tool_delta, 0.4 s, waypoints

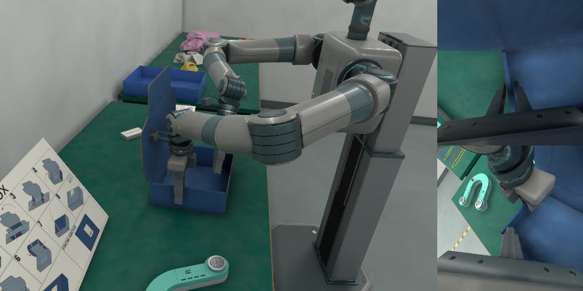R 38 577 885, -12 85 -52, -43 43 80, 0. L -72 668 855, 0 100 0, 13 0 99, 24. Base. Camera 715, 4 48 87, 100 -8 0

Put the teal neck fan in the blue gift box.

R485610415493502503540 L487460420500500494553 B500500500
